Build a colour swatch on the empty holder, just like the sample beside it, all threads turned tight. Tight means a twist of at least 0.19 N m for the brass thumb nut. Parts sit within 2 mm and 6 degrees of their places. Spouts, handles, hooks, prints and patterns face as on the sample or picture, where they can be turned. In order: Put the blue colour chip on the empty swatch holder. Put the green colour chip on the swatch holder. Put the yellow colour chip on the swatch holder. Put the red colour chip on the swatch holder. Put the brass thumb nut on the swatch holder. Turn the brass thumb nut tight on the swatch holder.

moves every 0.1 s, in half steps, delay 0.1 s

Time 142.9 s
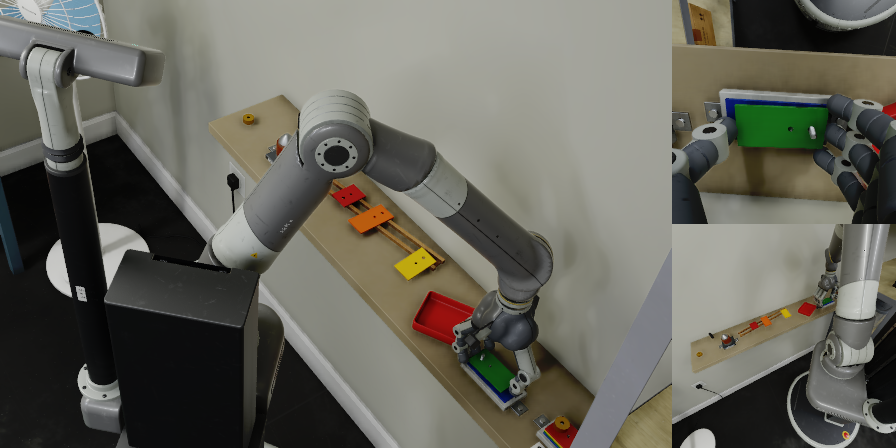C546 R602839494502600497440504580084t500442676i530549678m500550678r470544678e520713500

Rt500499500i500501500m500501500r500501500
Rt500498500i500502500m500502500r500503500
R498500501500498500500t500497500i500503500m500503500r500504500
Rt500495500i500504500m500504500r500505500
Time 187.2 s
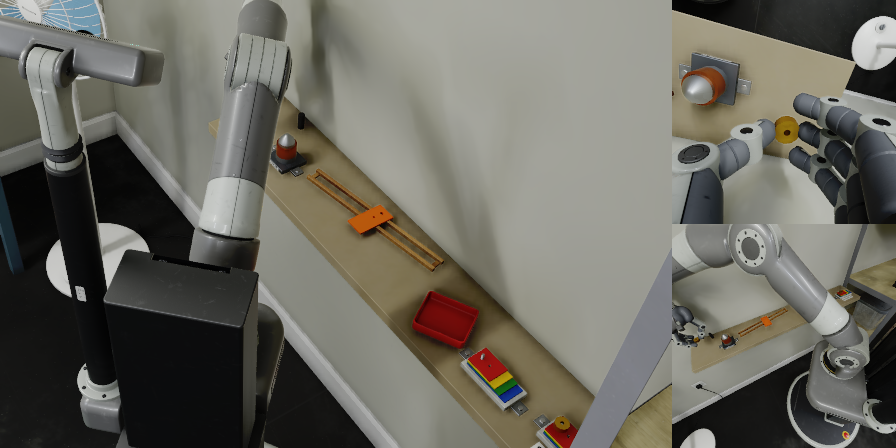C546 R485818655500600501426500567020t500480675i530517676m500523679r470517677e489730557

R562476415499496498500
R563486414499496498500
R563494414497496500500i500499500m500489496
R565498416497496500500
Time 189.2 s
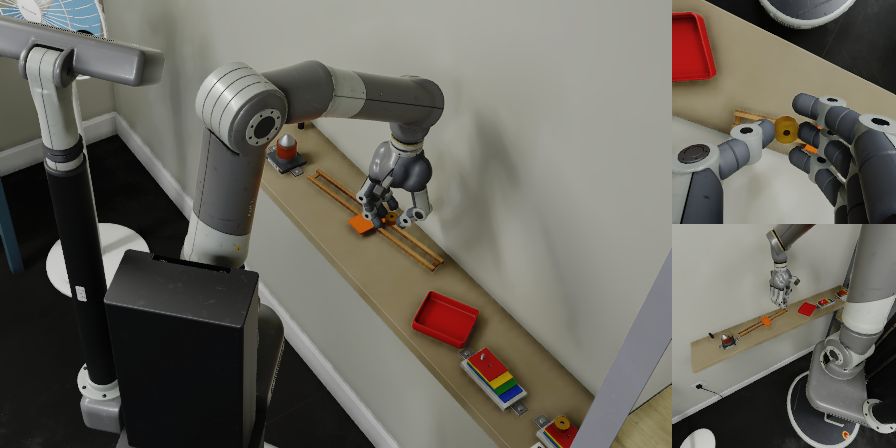C546 R557812557500600501415499553020t500480675i530516676m500523678r470517677e487704499

R563500414499496498500
R563500414499496498500
R563500414499496498500t500505499m500488496
R563500417499496498500
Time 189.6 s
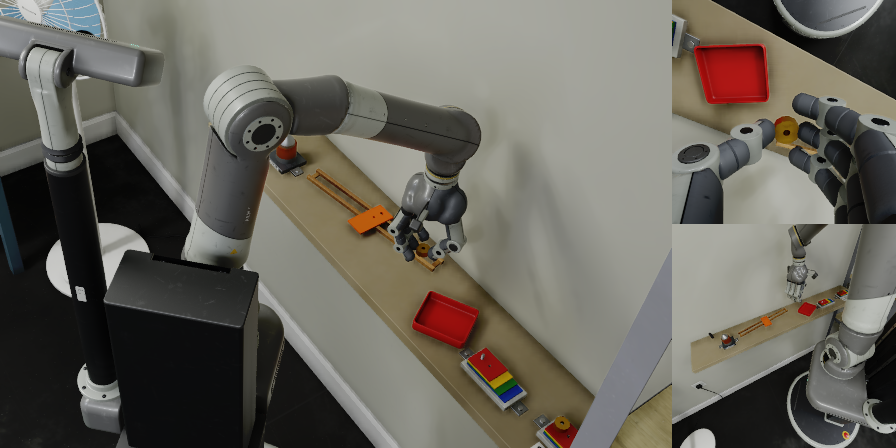C546 R569812540500600501414499551020t500480675i530516676m500523678r470517677e489704498

R563502417499496498500
R563506414499496498500
R563512414499496498500
R562518418500496500500t500507498r500499500
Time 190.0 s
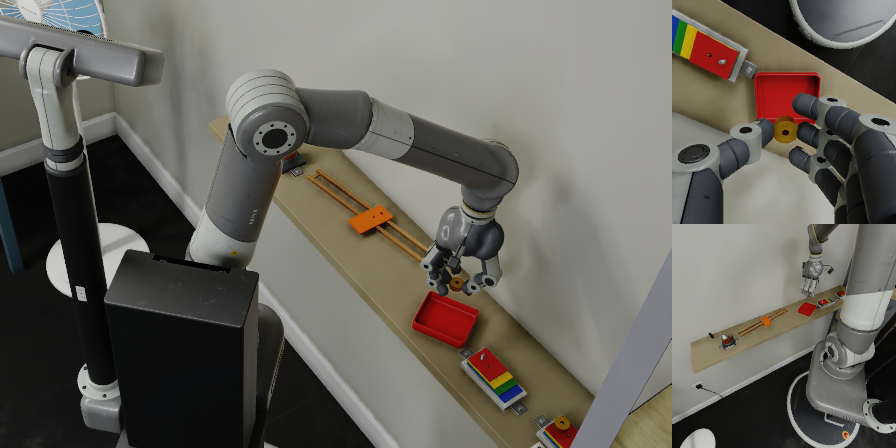C546 R585814518500600501412500547020t500479676i530516676m500522678r470517677e495705498

R555528426
R546536437499498498500
R532542457
R519546473499498498500
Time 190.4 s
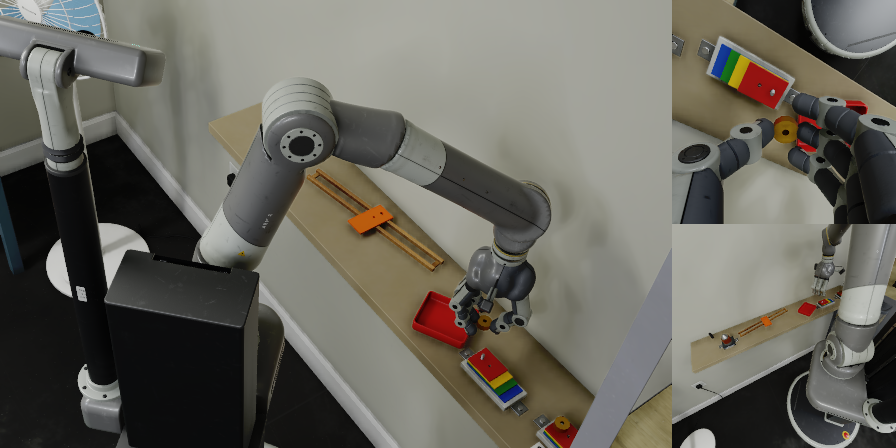C546 R596820503499600501411499545020t500479676i530516676m500522678r470516677e507708498

R509540489
R502528499
R498512501
hold
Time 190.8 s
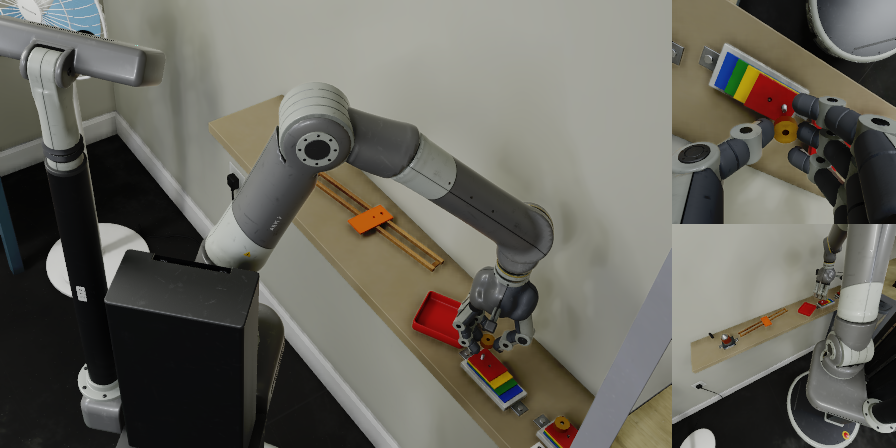C546 R598828501500600500410500545020t500479676i530516676m500522678r470516677e512710499

hold
R499500498
R499502496
R499506493501500502500
R499510490503500503500
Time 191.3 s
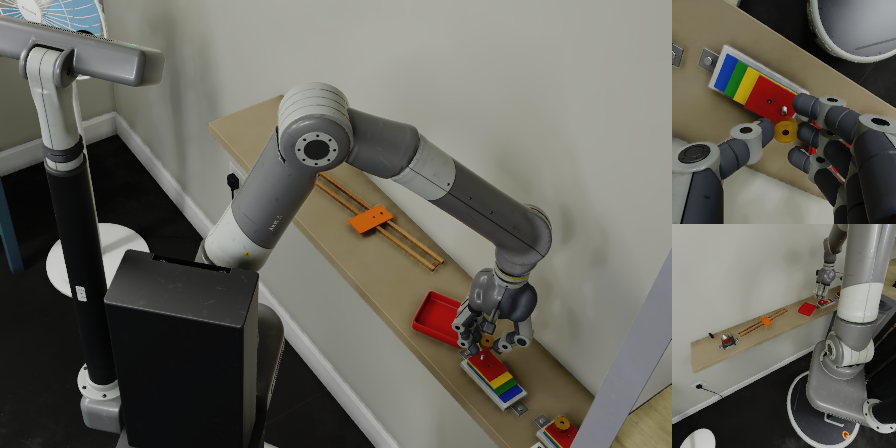C546 R598829500500600500411500545020t500479676i530516676m500522678r470516677e512710499

R499512493
R499512496501500502500
R499510498
R499506498
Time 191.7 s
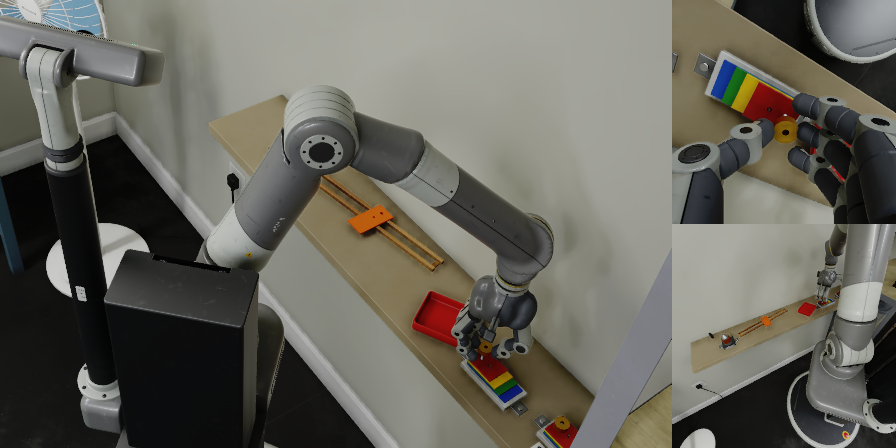C546 R598831499498600502411498545020t500479676i530516676m500522678r470516677e514711498

R500504500
R500504500
R500506500
R499506498
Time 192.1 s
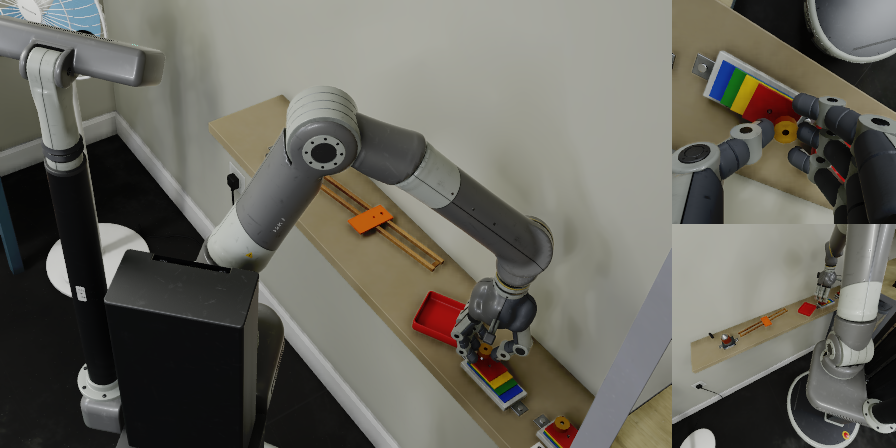C546 R598833499498600502411498545020t500479676i530516676m500522678r470516677e515711499

R500506500
R500506500
R500506500
R500506500
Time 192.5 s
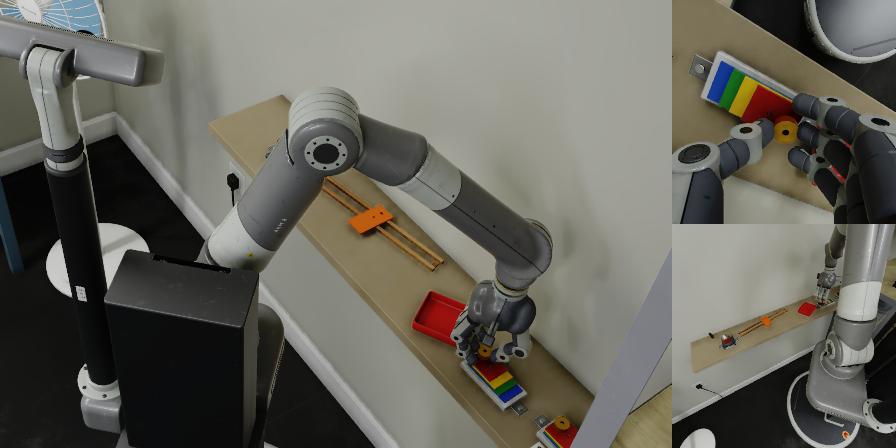C546 R598834499498600502411498545020t500479676i530516676m500522678r470516677e516711499

R500504500
hold
hold
R498500501499506498500t500510497i500498500m500487496r500498500
R497500503496520495500
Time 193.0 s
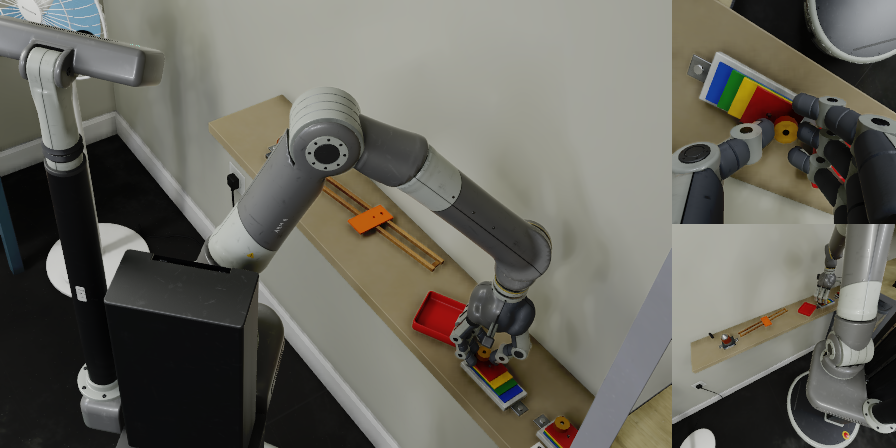C546 R598835499498600502411498545020t500479676i530516676m500522678r470516677e516712499

R497500503497552497500t500511496i500498499r500498499
R497500503500582500500t500510497i500499500
R498500501500598500500t500509497r500501500
R500500503500602500500m500488496
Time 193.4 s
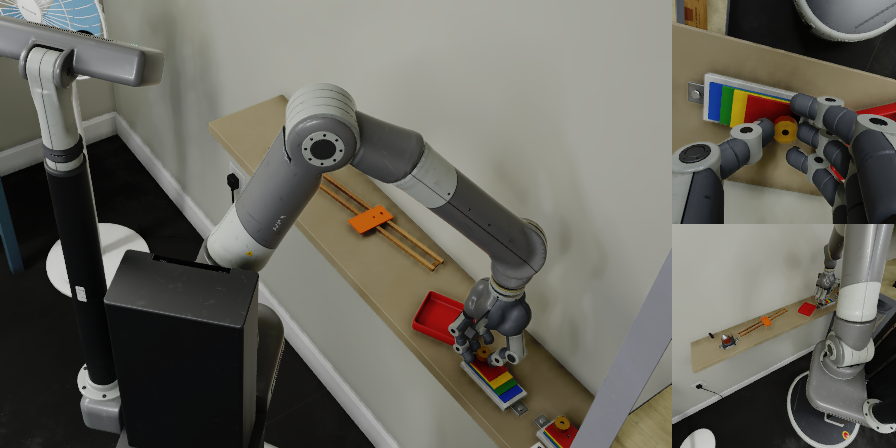C546 R597835499500600500427500568020t500479676i530514676m500522678r470514676e515711501

R500500503500602500500t500508497i500501500
R500500503500604500500
R500500503500604500500m500489497
R500500503501602502500
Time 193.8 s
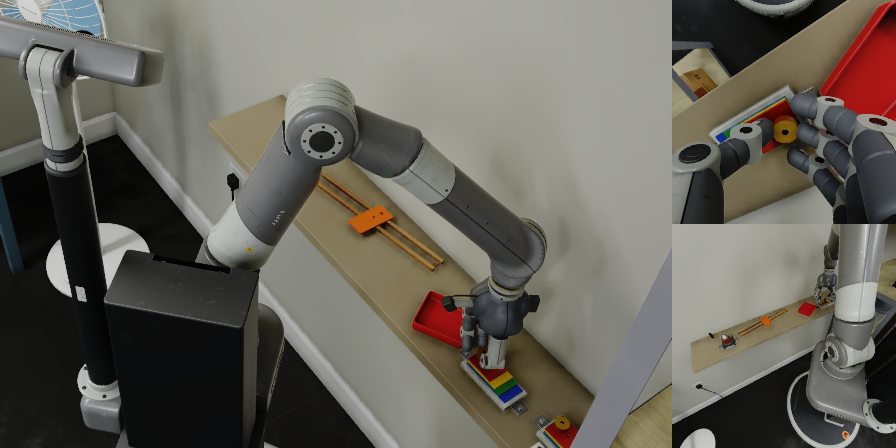C546 R597835499500600500506500600020t500479676i530515676m500522678r470515676e514711504

R501500502501602502500t500509497
R501500502500604500500
R501500502500602500500
R501500502500602500500
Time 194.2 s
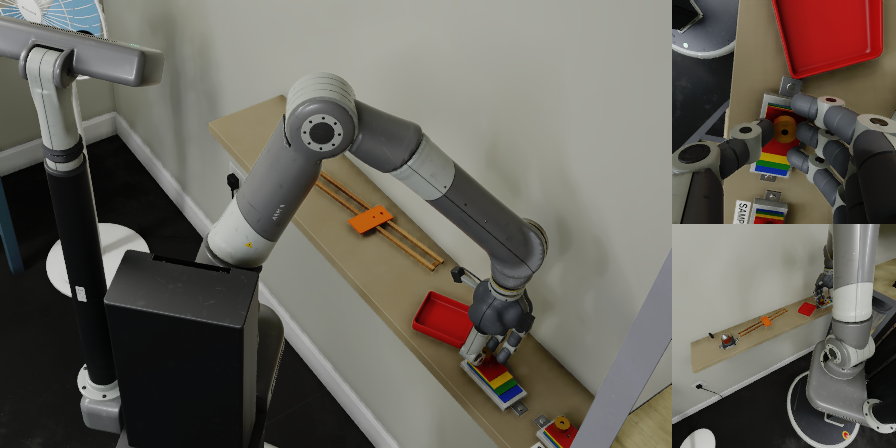C546 R597835499500600500576500565020t500478676i530515676m500521678r470515676e515712509

R501500502500604500500
R501500502500604500500
R501500502500602500500
R503500500500602500500
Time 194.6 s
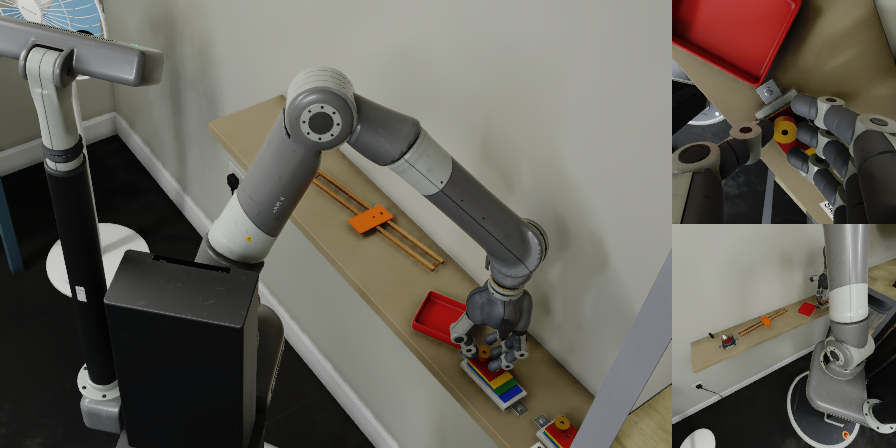C546 R597835499500600500600500491020t500478676i530515676m500521678r470515676e515714515

R503500500500604500500
R503500500500604500500
R502500499500602500500
R502500499500602500500
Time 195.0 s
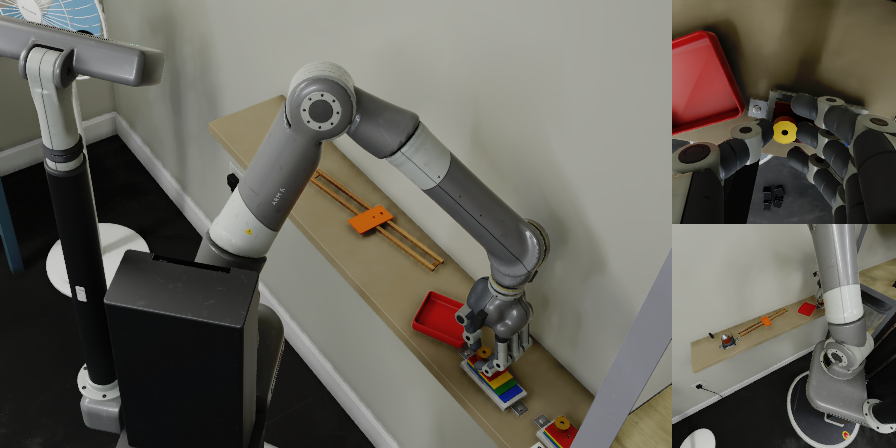C546 R597835499500600500571500429020t500478676i530515676m500521678r470515676e515717523

R502500499500602500500
R500500500500604500500
R500500500500604500500
R500500500500602500500
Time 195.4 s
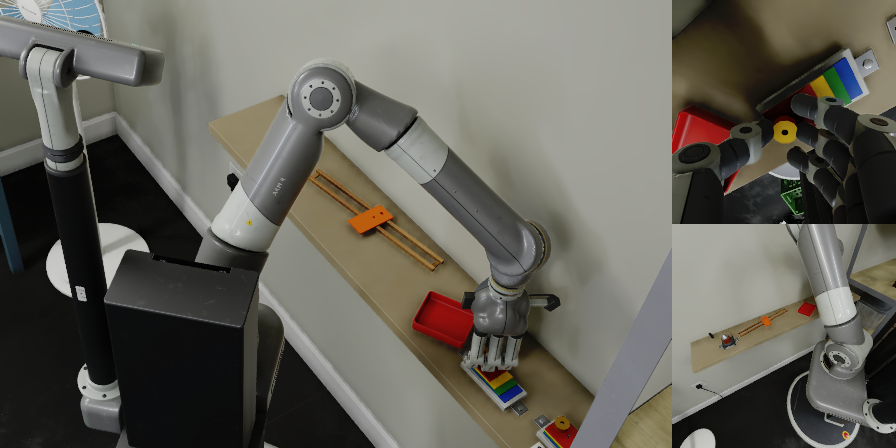C546 R597835499500600500489500401020t500478676i530515676m500521678r470515676e516722534

R500500500500602500500
R499500498500602500500
R499500498501602502500
R499500498501602502500
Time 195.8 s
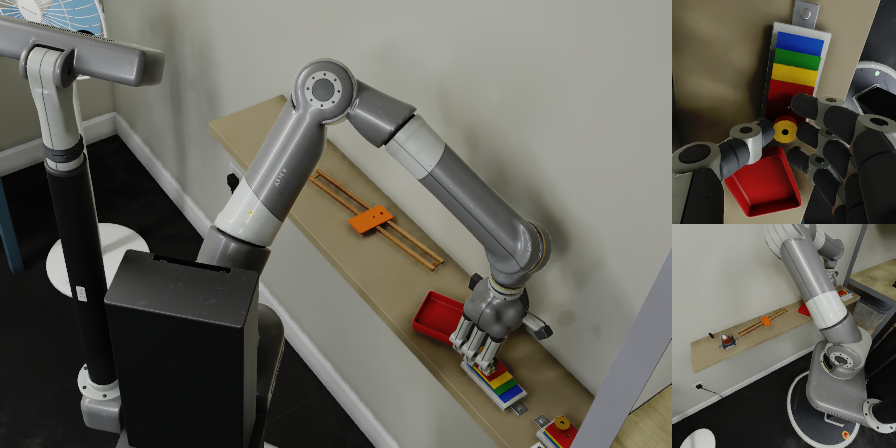C546 R597835499501600500421500438020t500479676i530515676m500522678r470515676e517732547

R500500500500602500500
R498500501500604500500
R498500501501602502500
R500500500501602502500t500507498m500492497
